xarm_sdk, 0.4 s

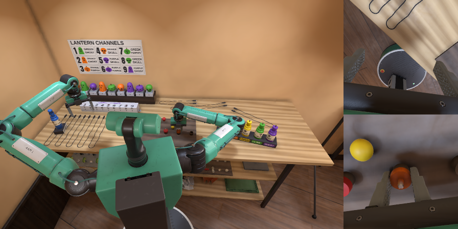R 503 -286 33, -1 0 -100, -28 -96 0, 30. L 558 309 303, 0 0 -100, 29 -96 0, 110. Base. Camera -415 -48 1010, 74 -15 -65, -22 -97 -2
right.set_servo_cartesian([502.9, -286.0, 32.6, 180.0, 0.4, -16.2])
right.set_gripper_position(233)
left.set_servo_cartesian([557.7, 308.9, 302.7, 179.8, 0.1, 17.1])
left.set_gripper_position(850)
base.move(0.0, 0.0, 0.0)

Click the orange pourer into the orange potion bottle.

right.set_servo_cartesian([496.6, -309.7, 96.6, 180.0, 0.4, -16.1])
right.set_gripper_position(156)
left.set_servo_cartesian([557.8, 309.2, 302.6, 179.8, 0.1, 17.1])
base.move(-0.1, 0.0, 0.0)
